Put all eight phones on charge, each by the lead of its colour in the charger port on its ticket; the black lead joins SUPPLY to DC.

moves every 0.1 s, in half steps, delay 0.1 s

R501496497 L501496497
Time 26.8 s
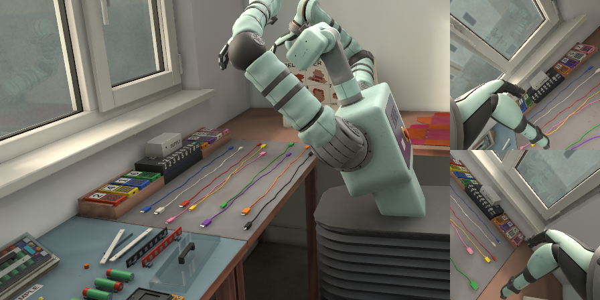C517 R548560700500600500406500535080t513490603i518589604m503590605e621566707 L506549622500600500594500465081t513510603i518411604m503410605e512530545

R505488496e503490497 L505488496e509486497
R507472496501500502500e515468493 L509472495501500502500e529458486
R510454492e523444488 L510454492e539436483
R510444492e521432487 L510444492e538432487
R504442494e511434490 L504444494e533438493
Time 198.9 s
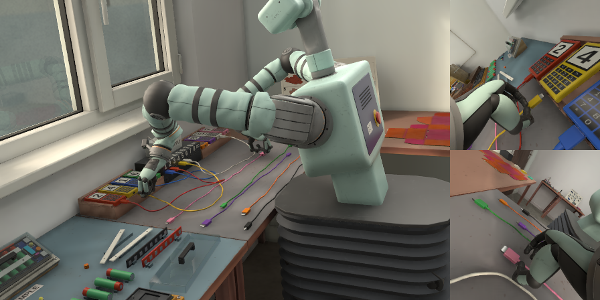C517 R521638676508598516587501451009t514524590i515555592m505536562e556557690 L433633579488599504537500593000t514467591i516455592m505462552e459553536

hold
hold
hold
L501496497
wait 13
L496498499
L490498501
L490498501
L494496502
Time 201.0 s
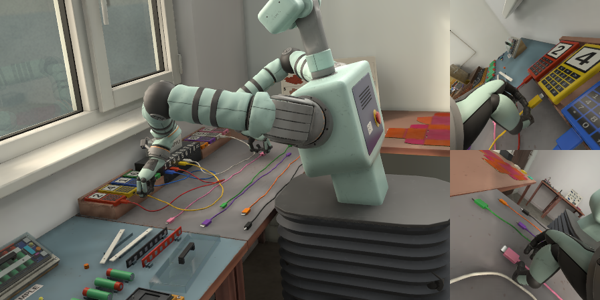C517 R521638676508598516587501451009t514524590i515555592m505536562e556557690 L431633579488599504537500593000t514467591i516455592m505462552e460554536

L494496502
L494496500
hold
Lt504481487i504517487
Lt504479484i504519484
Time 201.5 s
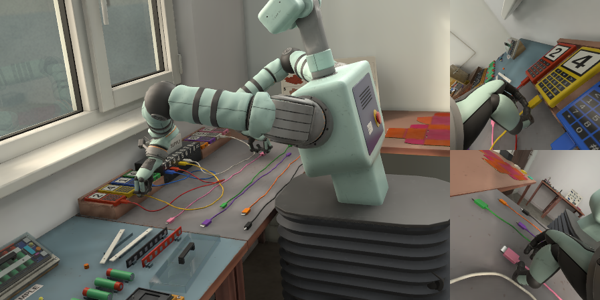C517 R521638676508598516587501451009t514524590i515555592m505536562e556557690 L430633580488599504537500593000t514467591i516455592m505462552e460554537

Lt505477481i505522481
Lt506474479i506523479
Lt506473475i506525475
Lt507472474i507525474
hold
L497498499
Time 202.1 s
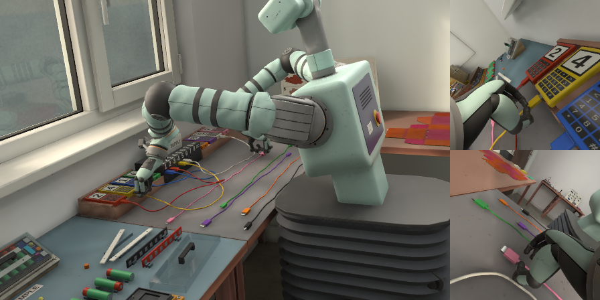C517 R521638676508598516587501451009t514524590i515555592m505536562e556557690 L430633580488599504537500593000t514466591i516455592m505462552e460554537

L494496500
L489494504
L485496505
L485496505
hold
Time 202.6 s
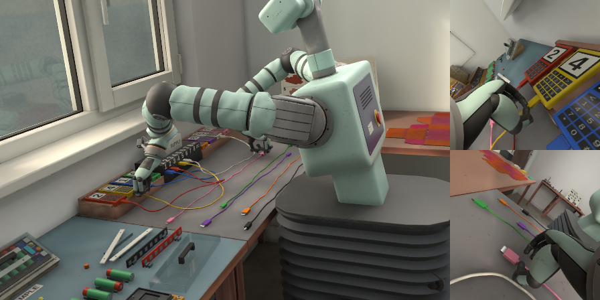C517 R522638676508598516587501451009t514524590i515555592m505536562e556557690 L429632581489599504537500593000t513465591i516455592m505462552e460555538

R497498499
hold
L490498501
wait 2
L496498499t507475477i506524477m500501501
L499498498t504487489i503513489m500501504
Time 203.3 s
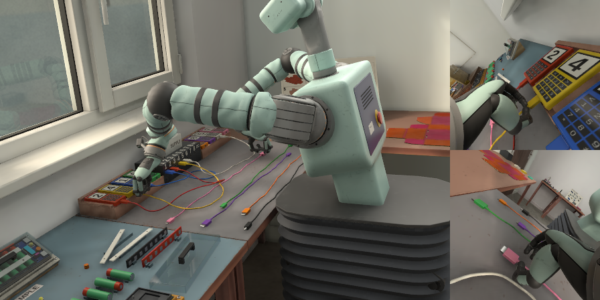C517 R521638676508598516587501451009t514524590i515555592m505536562e556557690 L428632581488599504537500593000t513465591i516455592m505462552e460555538

L501498497t502503499i500497498m500503507
Lt502510500i499490500m500501506
L501494497t502512500i499489500m500500504
L503490497t501512501i498490501m500500502
L510472492t500505500i499497500m500500504
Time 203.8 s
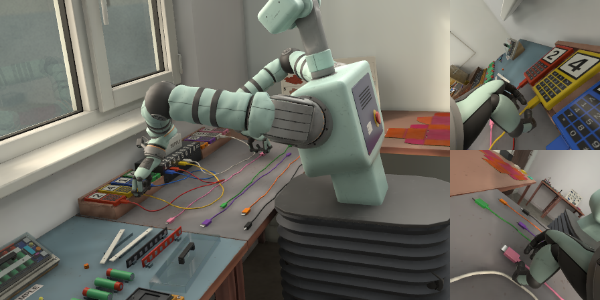C517 R521638676508598516587501451009t514524590i515555592m505536562e556557690 L428632581488599504537500593008t515475590i515446591m505464559e460554538

L518454485500496500500t499500500
L525454466500486500500i500502500
L527464449500474500500t500498500
L526478439500468500500e492492456
L523486435500464500500
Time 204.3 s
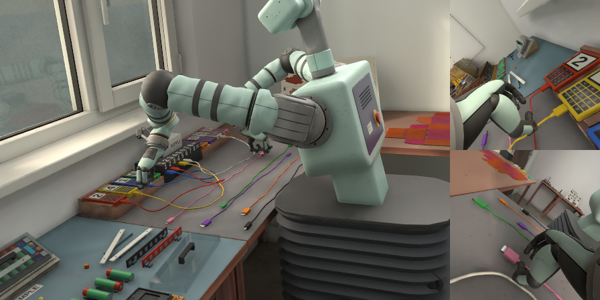C517 R521638676508598516587501451009t514524590i515555592m505536562e556557690 L434623572487599503524500597010t514476590i514445592m505464563e460546531

L523492435500464500500
L523492435500464500500
L524492435498462501500
L524492435498462501500
L523492435500464500500
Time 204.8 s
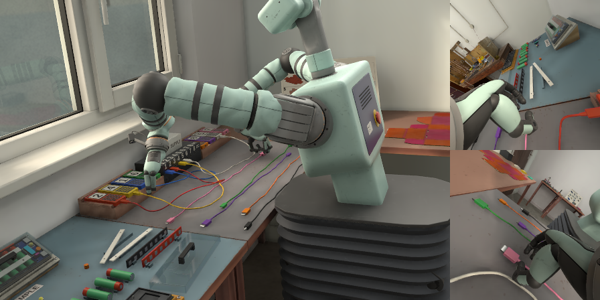C517 R521638676508598516587501451009t514524590i515555592m505536562e556557690 L440621555486599499490500599009t514476590i514445592m505464563e458545517

L523490435500464500500
L523490435498464501500
L523492437498464501500
L521492438498464501500
L521490438498466501500
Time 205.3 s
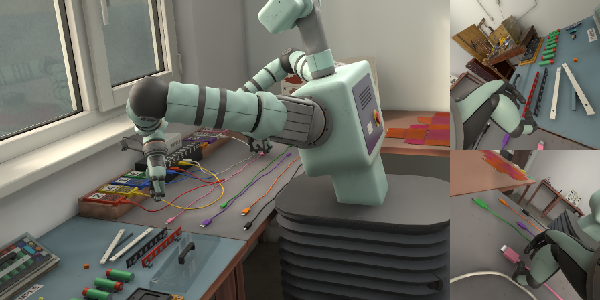C517 R521638676508598516587501451009t514524590i515555592m505536562e556557690 L446619537486599494456500590009t514476590i514445592m505464563e459545501

L523490437498466501500
L523492437500464500500
L523490437500464500500
L521490438498466501500
L521492444498468501500
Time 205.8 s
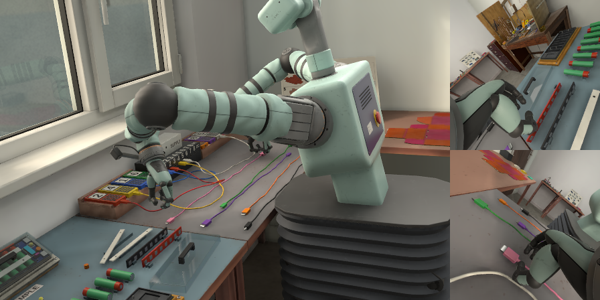C517 R521638676508598516587501451009t514524590i515555592m505536562e556557690 L452617520488599489429499570009t514476590i514445592m505464563e465546483

L516492454498472501500
L511494471498482501500
L506496485499492498500
L503498495
hold
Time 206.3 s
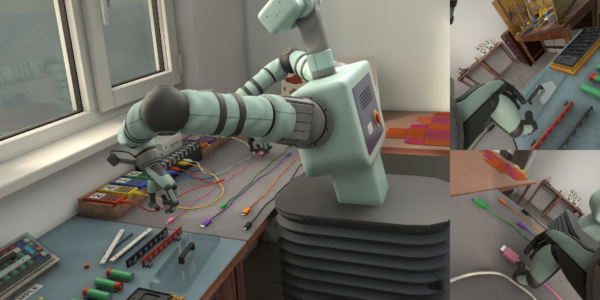C517 R521638676508598516587501451009t514524590i515555592m505536562e556557690 L454616511490599486417500556009t514476590i514445592m505464563e470546473

hold
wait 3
L503496501
hold
hold
hold
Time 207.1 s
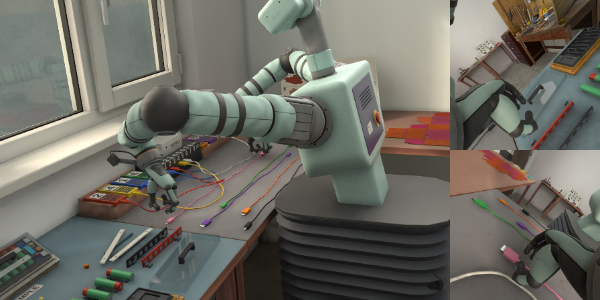C517 R521638676508598516587501451009t514524590i515555592m505536562e556557690 L455616511491599486418500557009t514476590i514445592m505464563e470546473

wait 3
R505508496498500501500
R507518496
R505518496
R502514499
R502508499
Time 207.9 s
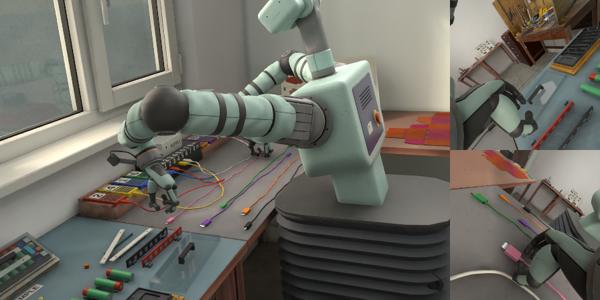C517 R522642675508599515587501451009t514524590i515555591m505536562e556559691 L455616511491599486418500557009t514476590i514445592m505464563e470546473

hold
Rt500503500i500498500
Rt501507498i501494498m500500498
Rt501512495i502489495m500500497
Rt502521490i503482490
Rt504526484i505479484m500500497
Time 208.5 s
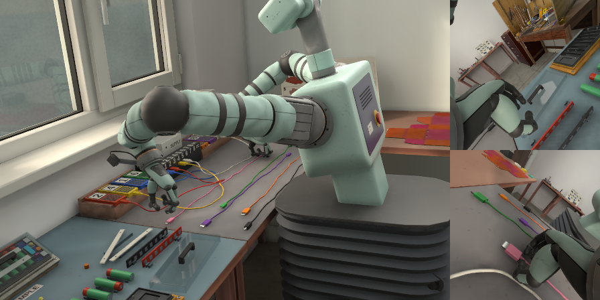C517 R521642675507599515587501451002t515528588i516550589m505536561e555560690 L455616511491599486418500557009t514476590i514445592m505464563e470546473

Rt504522486i504482487m500500497
Ri504481487
Rt504521485i505480486m500500497
Rt504522483i505479484
Rt504523482i505478483m500500498
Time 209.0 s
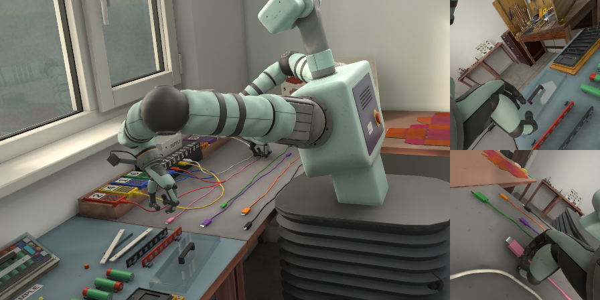C517 R522643676508599515587501451000t515535588i516546589m505536556e555560690 L455616511491599486418500557009t514476590i514445592m505464563e470546473

Rt505524481i506477482m500500498
hold
Rt505525479i506476479m500501498
hold
hold
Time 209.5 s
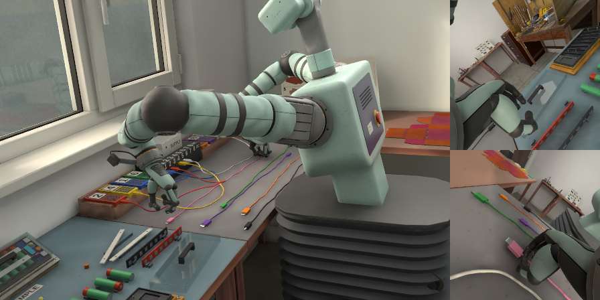C517 R522642676508599515587501451000t515535589i516546590m505537554e555560690 L455616511491599486418500557009t514476590i514445592m505464563e470546473

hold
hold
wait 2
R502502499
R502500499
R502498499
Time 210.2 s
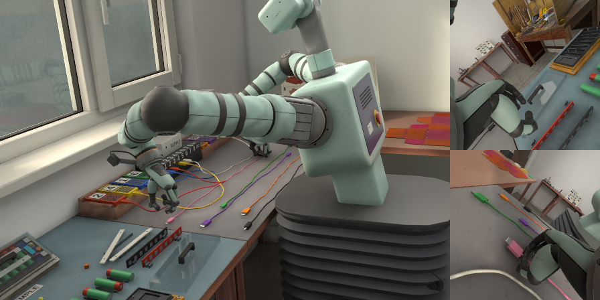C517 R522642676508599515587501451000t515535589i516546590m505537553e555560690 L455616511491599486418500557009t514476590i514445592m505464563e470546473

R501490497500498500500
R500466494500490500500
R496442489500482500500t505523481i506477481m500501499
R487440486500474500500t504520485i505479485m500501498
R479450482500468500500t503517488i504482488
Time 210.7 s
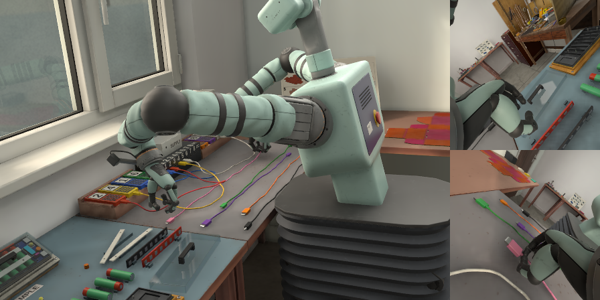C517 R521636674506599516591501458000t515535589i516546591m505538553e556556690 L455616511491599486418500557009t514476590i514445592m505464563e470546473

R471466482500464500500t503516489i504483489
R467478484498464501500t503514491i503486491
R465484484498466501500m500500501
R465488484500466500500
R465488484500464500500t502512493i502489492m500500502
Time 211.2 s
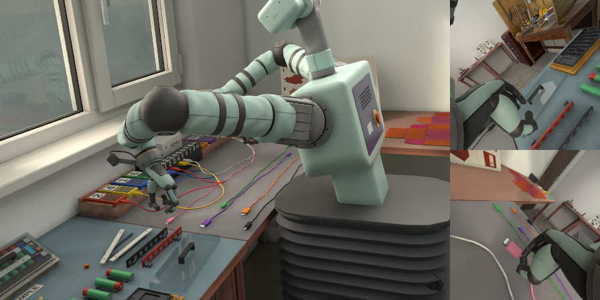C517 R512627670501599516599501489000t514534590i516545592m505538551e547550685 L454616511491599486418500557009t514476590i514445592m505464563e470546473

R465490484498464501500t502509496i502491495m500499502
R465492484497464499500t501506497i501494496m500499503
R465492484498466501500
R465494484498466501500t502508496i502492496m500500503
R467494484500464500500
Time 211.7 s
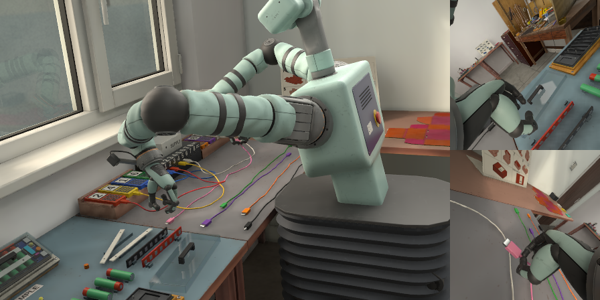C517 R502625666496599514597501524000t514534591i516546592m505537554e538546679 L455616511491599486418500557009t514476590i514445592m505464563e470546473

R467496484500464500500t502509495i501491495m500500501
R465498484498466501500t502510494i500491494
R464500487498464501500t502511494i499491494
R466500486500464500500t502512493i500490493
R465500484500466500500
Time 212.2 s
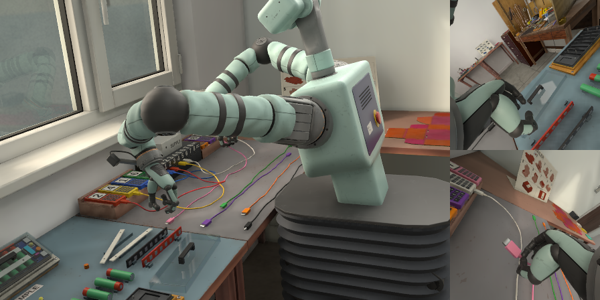C517 R491625661493599511583500555000t513534591i516545592m505537556e530544672 L455616511491599486418500557009t514476590i514445592m505464563e470546473

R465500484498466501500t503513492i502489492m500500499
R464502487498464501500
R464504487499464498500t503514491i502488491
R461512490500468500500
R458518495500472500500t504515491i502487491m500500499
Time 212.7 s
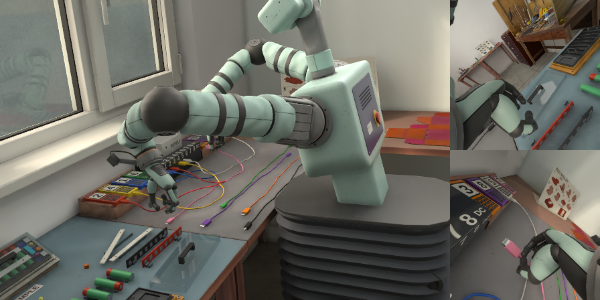C517 R480626657491599507560500580000t513534591i517545592m505537555e524544665 L455616511491599486418500557009t514476590i514445592m505464563e470546473

R467522503500484500500t504515490i503486491
R477522508t504516489i503486490
R488516508499498503500
R496506506t504517488i503485489
Rt504516489i503486490m500500499
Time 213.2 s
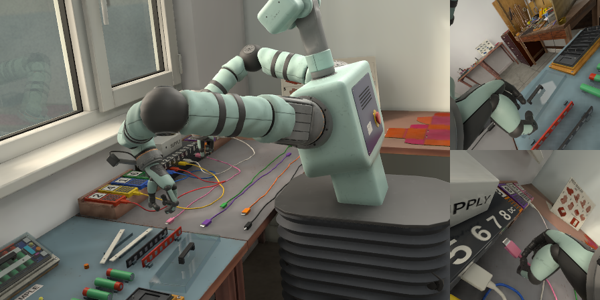C517 R472632658490599505549500587000t513534591i516545592m505537554e520549662 L454616511491599486418500557009t514476590i514445592m505464563e470546473

hold
hold
hold
hold
R505498503
hold
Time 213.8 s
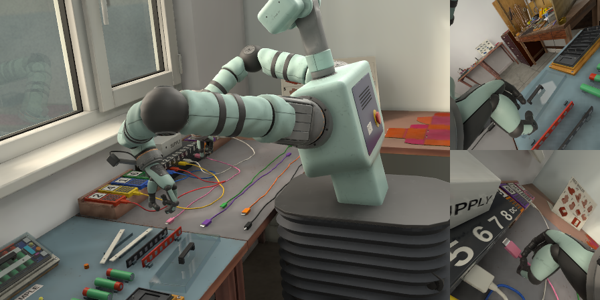C517 R471633658490599505549500587000t513534591i516545592m505537553e520549662 L454616511491599486418500557009t514476590i514445592m505464563e470546473

hold
R503498501
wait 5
R499496503491494499500
R496494506482490498500
R496494508480488496500
